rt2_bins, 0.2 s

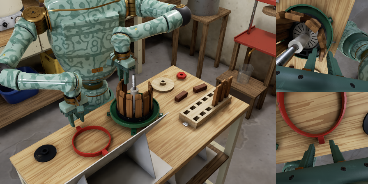R 455 -181 58, 0 0 -100, 35 -94 0, 38. L 392 60 170, 0 1 -100, -93 -36 0, 26. Base. Camera 1391 -283 921, -73 30 -61, 39 92 -1

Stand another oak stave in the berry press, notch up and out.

0 128 128 128 128 128 128 168 128 128 142 128 128 128 195 128 128 128
